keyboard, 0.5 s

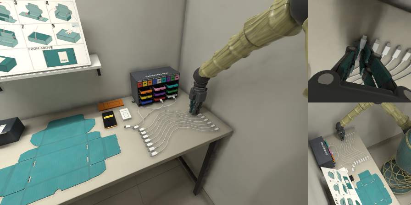R 248 510 662, 0 100 0, 41 0 -91, 11. Base. Camera 531, 0 56 83, 100 0 0

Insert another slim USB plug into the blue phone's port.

> a20 r24 s2 q4 x11
